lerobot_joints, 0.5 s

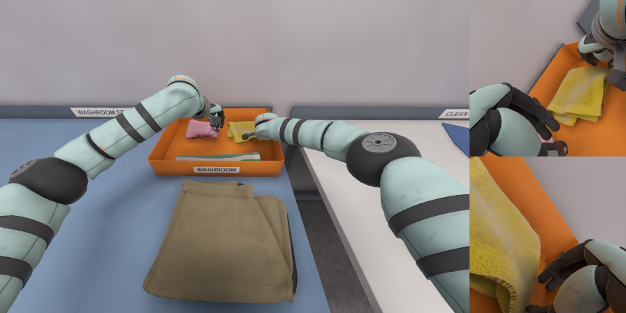R joints 110 29 -108 48 66 -52 92, 818 -127 827, 34 -18 -92, 93 -8 35, 26, tips 12 20 104, 18 59 105, 3 59 106. L joints 92 41 -50 79 77 -78 55, 712 58 925, 16 -9 -98, -91 37 -18, 12, tips 13 -28 104, 18 -52 105, 3 -52 105. Torso joints 122. Base. Head 0 26. Camera 244 1 1227, 73 0 -69, 0 -100 0
{"right_j1.pos": 109.7, "right_j2.pos": 29.3, "right_j3.pos": -107.5, "right_j4.pos": 48.0, "right_j5.pos": 65.7, "right_j6.pos": -52.0, "right_j7.pos": 92.3, "right_grip.pos": 33, "right_thumb_x.pos": 12.3, "right_thumb_y.pos": 19.8, "right_thumb_z.pos": 104.1, "right_index_x.pos": 17.7, "right_index_y.pos": 58.8, "right_index_z.pos": 105.1, "right_middle_x.pos": 3.4, "right_middle_y.pos": 58.9, "right_middle_z.pos": 105.6, "left_j1.pos": 92.4, "left_j2.pos": 41.5, "left_j3.pos": -49.6, "left_j4.pos": 79.1, "left_j5.pos": 76.8, "left_j6.pos": -77.6, "left_j7.pos": 55.5, "left_grip.pos": 14, "left_thumb_x.pos": 12.9, "left_thumb_y.pos": -27.8, "left_thumb_z.pos": 103.8, "left_index_x.pos": 17.7, "left_index_y.pos": -51.9, "left_index_z.pos": 104.5, "left_middle_x.pos": 3.5, "left_middle_y.pos": -52.0, "left_middle_z.pos": 104.7, "t1.pos": 121.6, "forward.pos": 0.0, "left.pos": 0.0, "turn_left.pos": 0.0, "pan.pos": 0.1, "tilt.pos": 25.8}

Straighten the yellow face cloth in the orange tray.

{"right_j1.pos": 109.6, "right_j2.pos": 29.3, "right_j3.pos": -107.7, "right_j4.pos": 47.9, "right_j5.pos": 65.3, "right_j6.pos": -51.8, "right_j7.pos": 92.4, "right_grip.pos": 38, "right_thumb_x.pos": 12.0, "right_thumb_y.pos": 16.2, "right_thumb_z.pos": 104.7, "right_index_x.pos": 17.7, "right_index_y.pos": 58.8, "right_index_z.pos": 105.1, "right_middle_x.pos": 3.5, "right_middle_y.pos": 59.0, "right_middle_z.pos": 105.5, "left_j1.pos": 90.8, "left_j2.pos": 32.1, "left_j3.pos": -48.2, "left_j4.pos": 63.6, "left_j5.pos": 73.5, "left_j6.pos": -58.3, "left_j7.pos": 29.7, "left_grip.pos": 15, "left_thumb_x.pos": 12.6, "left_thumb_y.pos": -27.1, "left_thumb_z.pos": 104.4, "left_index_x.pos": 17.8, "left_index_y.pos": -51.5, "left_index_z.pos": 105.7, "left_middle_x.pos": 3.4, "left_middle_y.pos": -52.1, "left_middle_z.pos": 105.2, "t1.pos": 121.4, "forward.pos": 0.0, "left.pos": 0.0, "turn_left.pos": 0.0, "pan.pos": 0.0, "tilt.pos": 25.8}
